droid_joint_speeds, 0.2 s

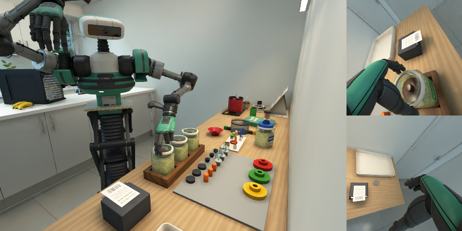R joints 113 35 -75 94 -102 97 -123, 500 -95 546, 0 0 -100, 100 0 0, 96, tips 15 -12 123, 21 106 124, 4 106 125, -13 107 122, -28 104 102. L joints 36 69 -54 114 59 -45 11, 452 228 146, 2 1 -100, -84 54 -1, 94, tips 14 8 124, 25 -101 125, 7 -101 125, -10 -42 56, -22 -42 51. Torso joints 369. Base. Camera 1147 64 491, -92 28 -27, 29 96 -1

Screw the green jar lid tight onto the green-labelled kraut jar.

[0.00, 0.00, 0.00, 0.00, 0.00, 0.00, 0.00, 0.00, 0.000, 0.000, 0.000, 0.000, 0.000, 0.000, 0.000, 0.000, 0.000, 0.000, 0.000, 0.000, 0.000, 0.000, 0.000, 0.12, 0.08, 0.10, 0.13, 0.16, -0.18, 0.00, 0.00, 0.000, 0.002, -0.005, -0.005, -0.008, -0.005, 0.000, 0.000, 0.000, 0.000, 0.005, 0.026, 0.005, 0.006, 0.021, 0.000, 0.000, 0.000, 0.00]
